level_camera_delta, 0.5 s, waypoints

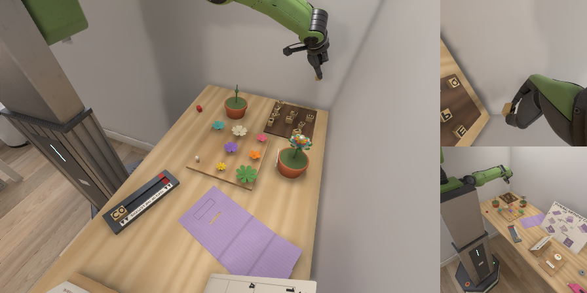R 356 377 702, 48 87 -12, 23 0 97, 12, tips 15 28 124, 15 65 125, 6 45 64, -10 42 58. Base. Camera 565, 0 74 67, 100 1 0

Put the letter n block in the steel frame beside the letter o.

R498468500500500500488t501507498i501494498m500500500r500499501 B500500500
